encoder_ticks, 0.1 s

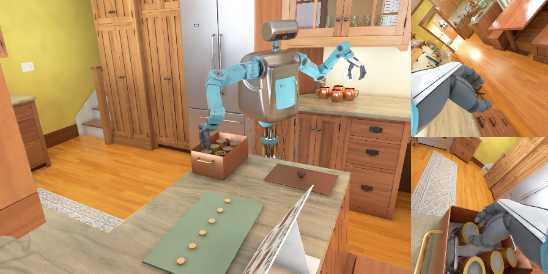R joints 95 88 -121 56 95 -102 161, 159 -701 138, 0 0 -100, -96 27 0, 34, tips 16 22 125, 23 72 125, 7 71 125. L joints -8 61 50 128 69 -102 20, 326 474 323, 0 0 -100, -99 -15 0, 44, tips 15 -18 124, 24 -76 125, 6 -76 126. Torso joints 457. Base. Camera 1279 -1594 735, -73 58 -36, 64 77 -5
3130,3049,668,2681,3127,887,3879,34,16,22,125,23,72,125,7,71,125,1957,2738,2616,3504,2831,883,2275,44,15,-18,124,24,-76,125,6,-76,126,457,0,0,2048

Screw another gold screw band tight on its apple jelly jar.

3138,3093,688,2794,3027,905,3826,34,15,22,125,23,72,125,7,71,125,1956,2737,2617,3504,2830,883,2274,44,15,-17,124,24,-76,125,6,-76,125,457,0,0,2048
